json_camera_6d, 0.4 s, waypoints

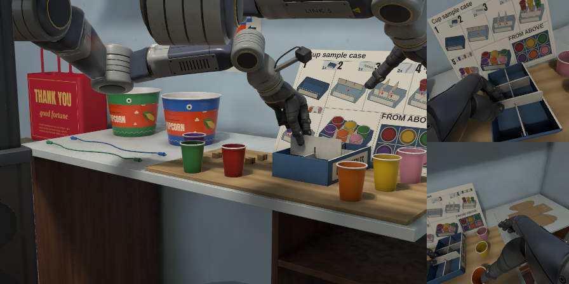R 318 -101 982, -18 57 80, 96 -5 26, 96, tips 15 -12 123, 21 106 124, 4 106 125, -13 107 122, -28 104 102. L 193 -8 1269, 26 96 6, -50 19 -84, 0, tips 14 -39 124, 23 -51 126, 7 -55 125, -10 -43 56, -22 -42 51. Base. Camera 319, -1 -98 -19
{"right": {"position": [0.318, -0.101, 0.982], "rotation": [-0.189, -0.822, 0.537, 0.965, -0.054, 0.257], "gripper": 0.096, "thumb": [0.015, -0.012, 0.123], "index": [0.021, 0.106, 0.124], "middle": [0.004, 0.106, 0.125], "ring": [-0.013, 0.107, 0.122], "little": [-0.028, 0.104, 0.102]}, "left": {"position": [0.193, -0.008, 1.269], "rotation": [0.824, -0.189, -0.534, -0.505, 0.185, -0.843], "gripper": 0.000, "thumb": [0.014, -0.039, 0.124], "index": [0.023, -0.051, 0.126], "middle": [0.007, -0.055, 0.125], "ring": [-0.010, -0.043, 0.056], "little": [-0.022, -0.042, 0.051]}, "base": [0.000, 0.000, 0.000]}

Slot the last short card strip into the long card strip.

{"right": {"position": [0.318, -0.101, 0.982], "rotation": [-0.189, -0.822, 0.537, 0.965, -0.054, 0.257], "gripper": 0.096, "thumb": [0.015, -0.012, 0.123], "index": [0.021, 0.106, 0.124], "middle": [0.004, 0.106, 0.125], "ring": [-0.013, 0.107, 0.122], "little": [-0.028, 0.104, 0.102]}, "left": {"position": [0.193, 0.018, 1.274], "rotation": [0.824, -0.189, -0.535, -0.505, 0.185, -0.843], "gripper": 0.000, "thumb": [0.016, -0.047, 0.121], "index": [0.022, -0.045, 0.124], "middle": [0.006, -0.052, 0.124], "ring": [-0.010, -0.043, 0.056], "little": [-0.021, -0.042, 0.051]}, "base": [0.000, 0.000, 0.000]}
